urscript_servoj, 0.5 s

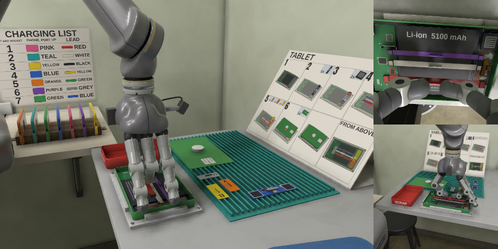R joints -15 29 -65 123 20 58 12, 385 -280 848, 0 0 -100, -17 -99 0, 11, tips 0 -20 159, 30 102 174, 0 15 161, -30 108 170. Torso joints 638. Camera 146 -830 1152, 51 81 -31, 85 -53 0
servoj([-0.2616, 0.5011, -1.1402, 2.1507, 0.3445, 1.0090, 0.2165])
rq_move(236)
set_thumb([0.000, -0.020, 0.159])
set_index([0.030, 0.102, 0.174])
set_middle([0.000, 0.015, 0.161])
set_ring([-0.030, 0.108, 0.170])
set_torso([0.638])

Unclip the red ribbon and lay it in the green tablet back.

servoj([-0.4009, 0.5339, -1.1463, 2.0860, 0.3261, 1.0629, 0.3663])
rq_move(255)
set_thumb([0.000, -0.014, 0.155])
set_index([0.030, 0.107, 0.171])
set_middle([0.000, 0.007, 0.156])
set_ring([-0.030, 0.107, 0.171])
